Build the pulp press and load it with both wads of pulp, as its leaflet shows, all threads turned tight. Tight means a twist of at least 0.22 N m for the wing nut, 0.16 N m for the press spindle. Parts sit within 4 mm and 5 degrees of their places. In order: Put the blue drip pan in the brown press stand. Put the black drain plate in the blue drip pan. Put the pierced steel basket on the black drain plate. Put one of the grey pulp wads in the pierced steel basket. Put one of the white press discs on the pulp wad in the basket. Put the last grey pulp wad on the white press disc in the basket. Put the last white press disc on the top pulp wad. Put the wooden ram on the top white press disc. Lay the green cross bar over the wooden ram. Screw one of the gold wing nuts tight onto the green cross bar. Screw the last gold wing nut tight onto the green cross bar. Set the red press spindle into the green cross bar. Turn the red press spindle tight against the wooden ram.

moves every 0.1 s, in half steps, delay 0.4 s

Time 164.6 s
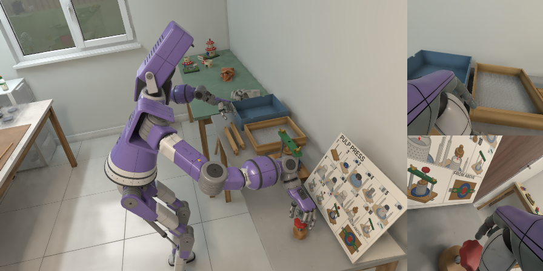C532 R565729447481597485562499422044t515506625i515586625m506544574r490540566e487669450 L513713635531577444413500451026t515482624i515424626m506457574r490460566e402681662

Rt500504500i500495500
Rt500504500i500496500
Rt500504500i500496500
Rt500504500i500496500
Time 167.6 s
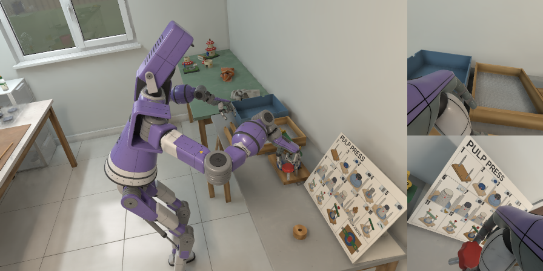C532 R563697494495597476597499476027t515517624i516572625m506545563r490543555e493660453 L513713635531577444413500451026t515482624i515424626m506457574r490460566e402681662

R517472618500450500500
R538482608502450500500e532486564
R557490601502450500500e531484568
R565496584502456500500
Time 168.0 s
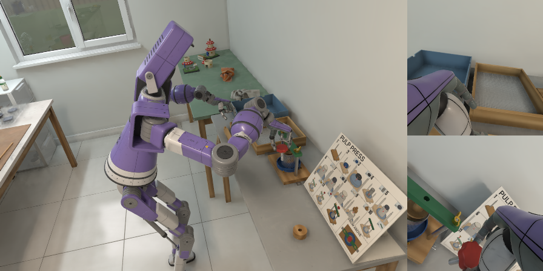C532 R562689519504597475599499512027t515517624i516572625m506545563r490543555e500659461 L513713635531577444413500451026t515482624i515424626m506457574r490460566e402681662

R556498564502466500500
R539498538502478498500
hold
R504502501500498498500
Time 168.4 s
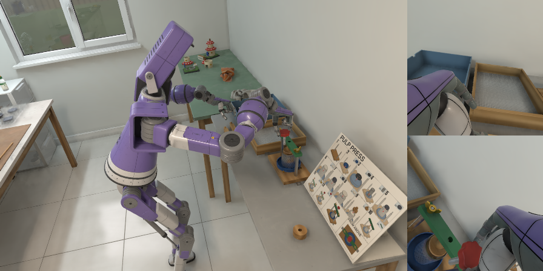C532 R571686542511597478589500546027t515517624i516572625m506545563r490543555e507656475 L513713635531577444413500451026t515482624i515424626m506457574r490460566e402681662

hold
R500500498
R502506498t502518497
R502518498500500502500
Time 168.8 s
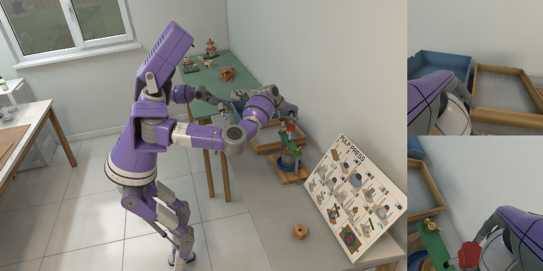C532 R578686549514597480582500557027t515517624i516572625m506545563r490543555e510655484 L513713635531577444413500451026t515482624i515424626m506457574r490460566e402681662

R500526498499500504500
R500524498
R500516498500512500500
R502506500500532500500
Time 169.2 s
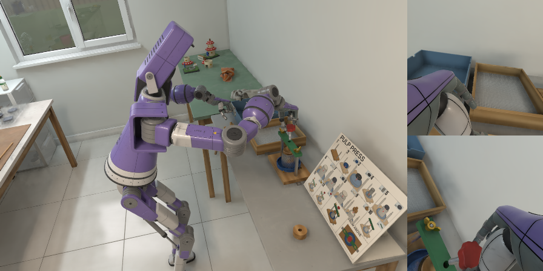C532 R578687549514597480582500557027t515517624i516572625m506545563r490543555e509655484 L513713635531577444413500451026t515482624i515424626m506457574r490460566e402681662

R502504498498548500500
R504504499498554500500
R504504499500554500500
R502504498500554500500e505490544
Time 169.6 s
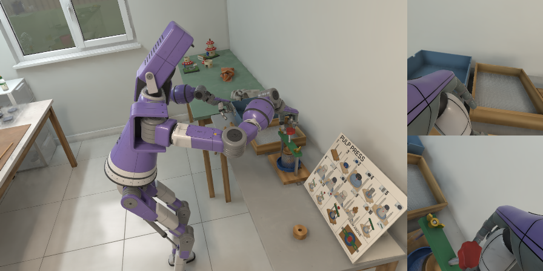C532 R578691548512597479585501552027t515517624i516572625m506545563r490543555e509657485 L513713635531577444413500451026t515482624i515424626m506457574r490460566e402681662

R502504498500544500500
hold
Rt504518497
hold
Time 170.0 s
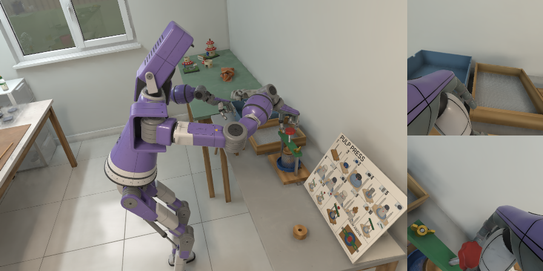C532 R578691548503597476598501518027t514517624i516572625m506545563r490543555e511657493 L513713635531577444413500451026t515482624i515424626m506457574r490460566e402681662

hold
Rt502509499i501491498
Rt499500500i500500501
Rt499499500i500501500
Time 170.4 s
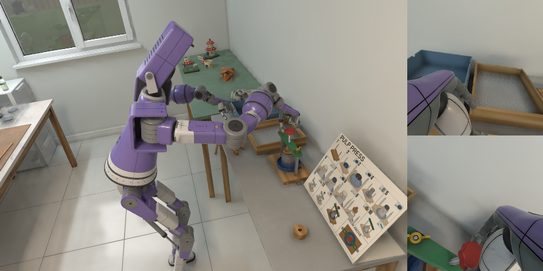C532 R578691548499597476600501504027t514517624i516572625m506545563r490543555e511655497 L513713635531577444413500451026t515482624i515424626m506457574r490460566e402681662

Rt500498500i500501500
Rt500498500i500502500
Rt500498500i500502500
Rt500493500i500510500m500499504r500498504
Rt501491500i500512500m500498507r500497506
Rt501494500m500498507r500498508
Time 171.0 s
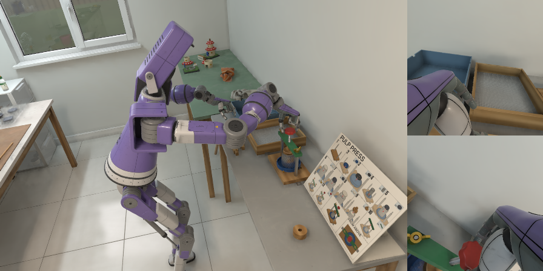C532 R578691548499597476600501504030t514514624i516575626m506545563r490543555e511656497 L513713635531577444413500451026t515482624i515424626m506457574r490460566e402681662

Rm500500506
Rm500501504r500500504
Ri499500500m500501503
R495498497504502501500r500500502
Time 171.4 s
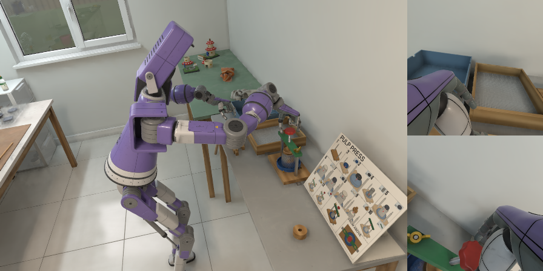C532 R578691548499597476600501504042t514507625i516585626m506543568r490541560e511656497 L513713635531577444413500451026t515482624i515424626m506457574r490460566e402681662

R483494494512502500500m500500501
R473492494518500500500m500500501
R469496494520500500500
R474500487520498500500
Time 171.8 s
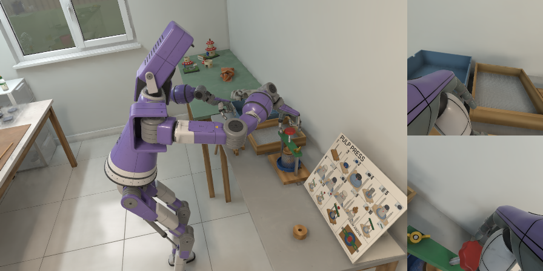C532 R578691548499597476600501504045t515506625i515587626m506544573r490540565e511656497 L513713635531577444413500451026t515482624i515424626m506457574r490460566e402681662

R482502470520494500500
R482502460516490501500i500492500
R477502465512490502500i501489501
R473502482508490502500i501488500
